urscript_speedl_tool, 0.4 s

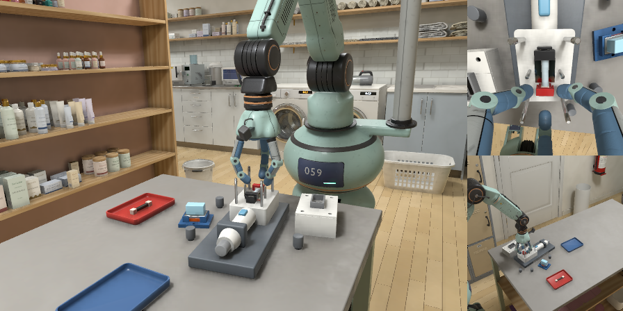R 48 248 745, 0 100 0, -64 0 77, 36, tips 0 -26 146, 22 13 147, -23 13 146. Base. Camera 1145, -1 26 97, 100 3 0

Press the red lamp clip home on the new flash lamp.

speedl(in_tool([-0.009, 0.006, 0.037, 0.00, 0.00, 0.00]), a=5)
rq_move(190)
set_thumb([0.000, 0.000, 0.000])
set_index([0.000, 0.000, 0.000])
set_middle([0.000, 0.000, 0.000])
set_base([0.000, 0.000, 0.000])
